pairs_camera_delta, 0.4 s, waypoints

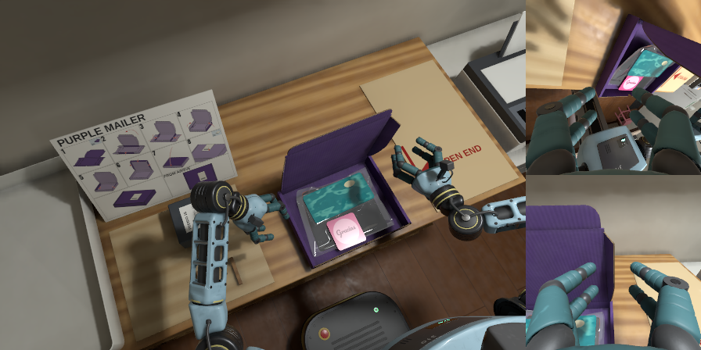R 367 -62 886, -34 -76 56, 94 -32 13, 44, tips 18 -30 131, 19 30 131, -19 30 131, -19 -30 131. L 25 118 880, 58 33 74, 58 -81 -10, 48, tips 19 32 131, 19 -32 131, -19 -32 131, -19 32 131. Base. Camera 1030, 0 -38 -93

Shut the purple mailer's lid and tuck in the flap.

R: position x=-88 y=-6 z=-56 rotation rx=-2.7 ry=-25.9 rz=-6.1 grip=+1 thumb thumb_x=+0 thumb_y=+0 thumb_z=+0 index index_x=+0 index_y=+0 index_z=+0 middle middle_x=+0 middle_y=+0 middle_z=+0 ring ring_x=+0 ring_y=+0 ring_z=+0 | L: position x=+1 y=+0 z=-1 rotation rx=+0.0 ry=+0.3 rz=-0.3 grip=+1 thumb thumb_x=+0 thumb_y=+0 thumb_z=+0 index index_x=+0 index_y=+0 index_z=+0 middle middle_x=+0 middle_y=+0 middle_z=+0 ring ring_x=+0 ring_y=+0 ring_z=+0 | base forward=+0 left=+0 turn_left=+0.0
